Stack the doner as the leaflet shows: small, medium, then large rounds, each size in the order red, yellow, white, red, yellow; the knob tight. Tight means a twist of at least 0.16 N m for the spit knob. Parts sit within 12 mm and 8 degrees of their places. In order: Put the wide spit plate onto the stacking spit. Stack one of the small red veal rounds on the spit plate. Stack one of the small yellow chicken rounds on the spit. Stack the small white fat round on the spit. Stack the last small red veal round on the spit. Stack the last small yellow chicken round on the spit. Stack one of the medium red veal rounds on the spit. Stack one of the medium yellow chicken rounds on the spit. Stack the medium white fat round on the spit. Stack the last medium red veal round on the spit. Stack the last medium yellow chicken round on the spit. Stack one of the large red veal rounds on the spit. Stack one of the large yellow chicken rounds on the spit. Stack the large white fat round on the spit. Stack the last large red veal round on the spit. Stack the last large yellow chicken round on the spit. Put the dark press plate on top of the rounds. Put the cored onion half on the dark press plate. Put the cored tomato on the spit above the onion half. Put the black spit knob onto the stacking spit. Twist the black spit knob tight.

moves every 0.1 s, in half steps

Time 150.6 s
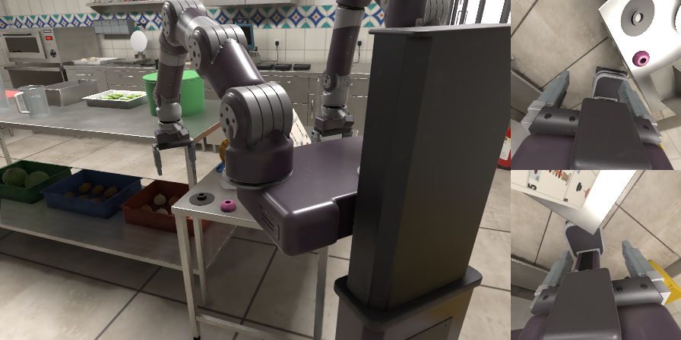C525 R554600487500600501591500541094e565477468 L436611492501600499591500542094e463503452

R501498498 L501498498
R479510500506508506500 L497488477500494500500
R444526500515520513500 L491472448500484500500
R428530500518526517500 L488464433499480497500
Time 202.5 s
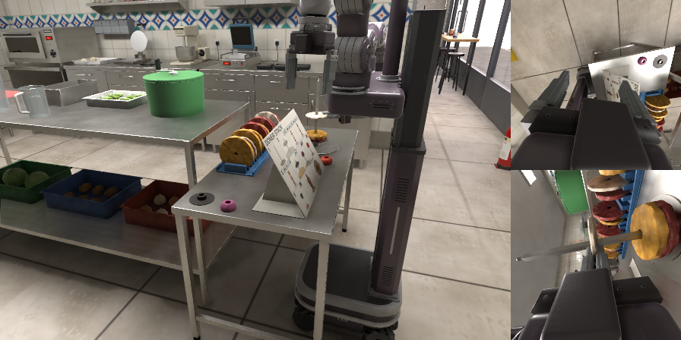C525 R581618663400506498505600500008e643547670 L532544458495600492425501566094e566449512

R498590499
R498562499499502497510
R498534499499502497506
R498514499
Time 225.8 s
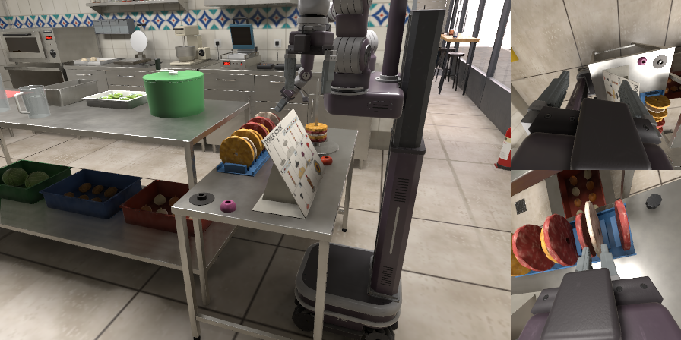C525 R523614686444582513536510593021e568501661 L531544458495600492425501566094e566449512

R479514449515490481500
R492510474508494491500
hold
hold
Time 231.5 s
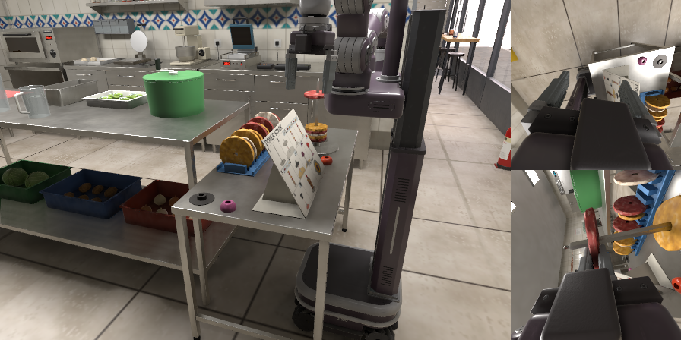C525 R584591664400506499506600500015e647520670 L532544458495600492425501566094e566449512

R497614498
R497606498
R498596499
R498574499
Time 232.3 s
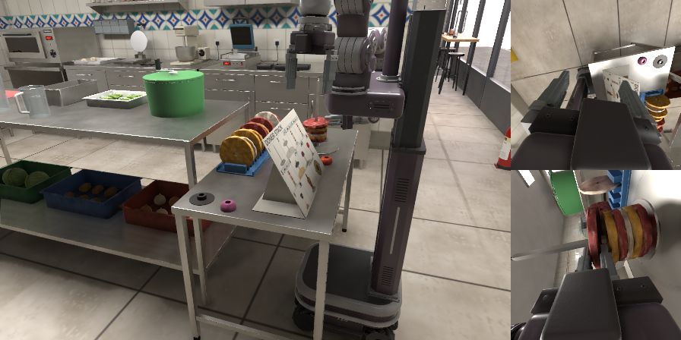C525 R584622663400507499507600500020e645551669 L532544458495600492425501566094e566449512

hold
hold
hold
hold
R527496502
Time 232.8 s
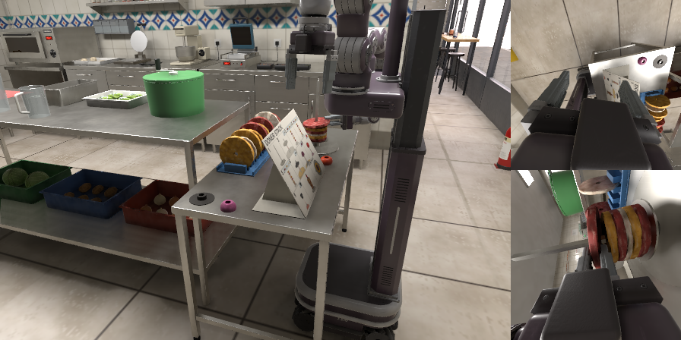C525 R584623663400507499507600500020e645551669 L532544458495600492425501566094e566449512

R550492506
R540472530511494493500
R513452558524486486500
R465450572533482482500
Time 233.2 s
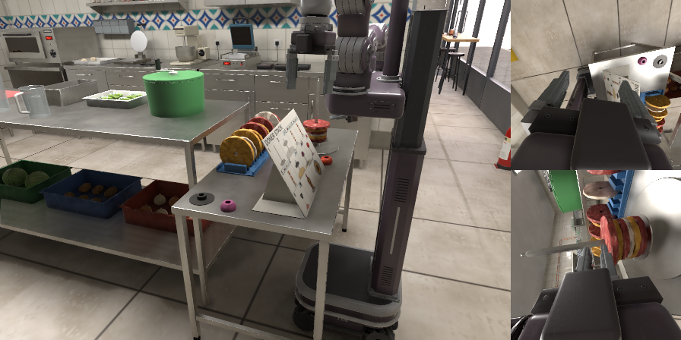C525 R591616672401515494514598513020e647542670 L532544458494600492425501566094e566449512

R421460577537480480500
R395472569538482478500
R386480561538484478500
R382484552538484478500
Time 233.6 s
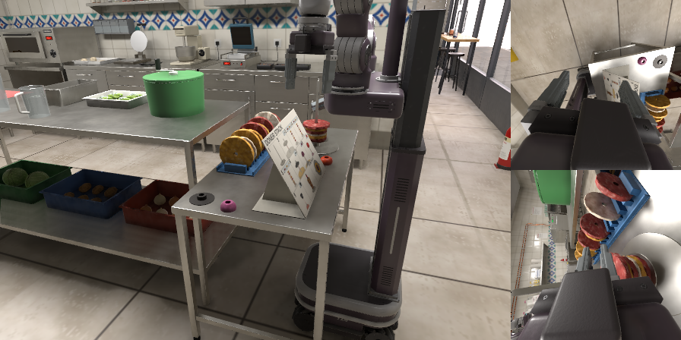C525 R568610687407533486525587542020e623525682 L532544459495600492425501566094e566449512

R378488543539484476500
R375492536542486476500
R374492526542488476500
R375492504542488476500
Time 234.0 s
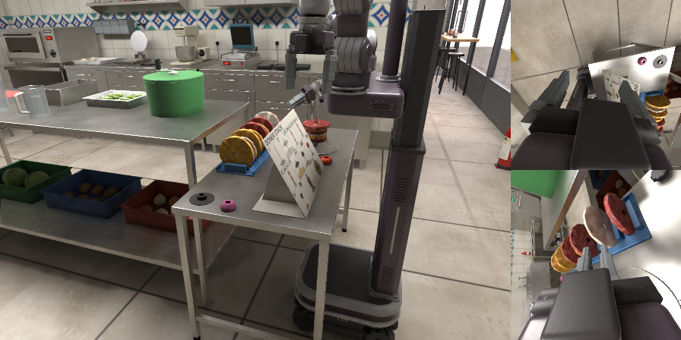C525 R540608694416553490533565569020e596513683 L532544458495600492425501566094e566449512

R379494481543490474500
R389500452544490472500
R406506423543490474500
R435508400539490476500
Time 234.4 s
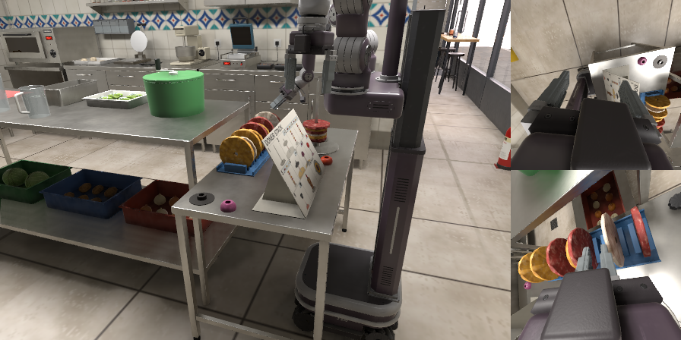C525 R517609682428569503536533587020e570503669 L531544458495600492425501566094e566449512

R466512388534492478500e428478396 Le500498500
R491522384532492481500
R506532390531492483500
R508536414526494487500
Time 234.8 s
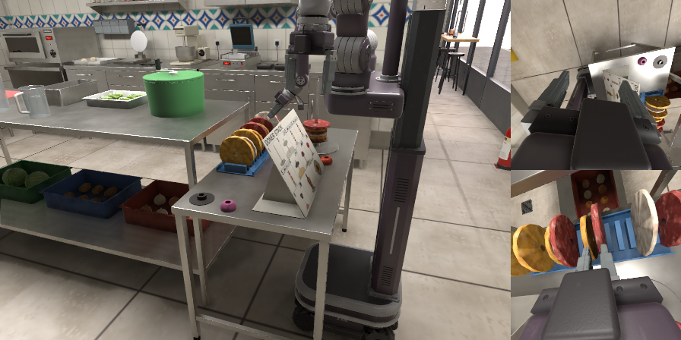C525 R514615658438577517534507594020e556501647 L532544458495600492425501566094e566449512

R505534440520496493500
R503522471
R502508492
R502500501500500500500
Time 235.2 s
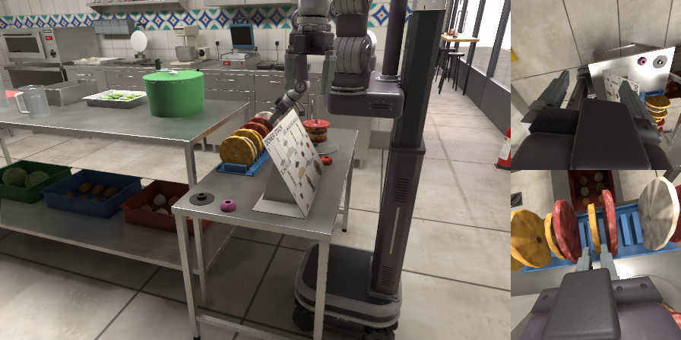C525 R514619652439576521533500594020e551506639 L531544458495600492425501566094e566449512

R502498501
hold
R500500500
R491508504
R480518507
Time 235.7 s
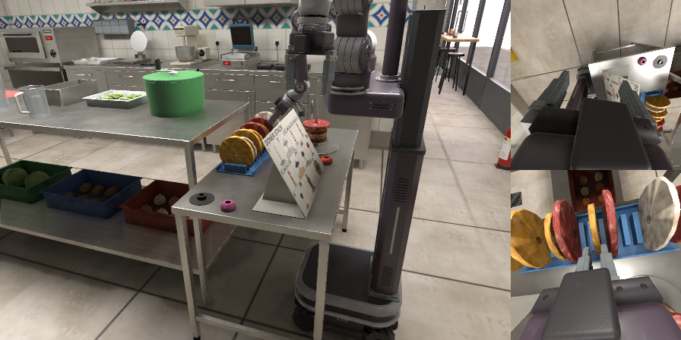C525 R514619652439577521533500594020e550506639 L532544458495600492425501566094e566449512

R471534511
R464546514
R467540513
R476528509
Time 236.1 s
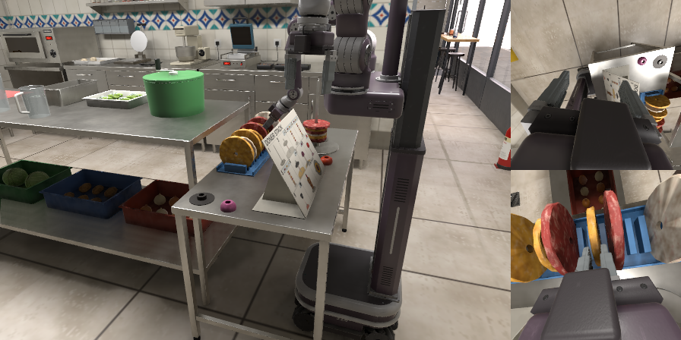C525 R506628655439577521533500595020e547515640 L531544458495600492425501566094e566449512

R488516505
R497504501500500500480
hold
hold
